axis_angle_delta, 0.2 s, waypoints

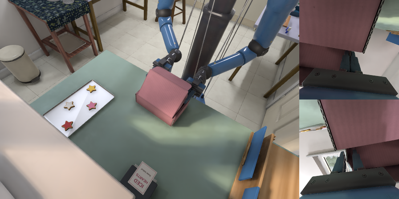R 431 -123 119, 99 -14 0, 14 99 2, 24. L 459 82 119, 100 -8 2, 8 100 -2, 7. Base. Camera 915 133 722, -50 -26 -83, -52 85 5

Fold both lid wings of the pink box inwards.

right position: -1.8 -0.2 0.0; rotation: -0.13 0.96 0.24 6.3
left position: 0.0 0.0 0.0; rotation: -0.23 -0.94 0.26 0.1; gripper: 0.7
base: 0.0 0.0 0.0
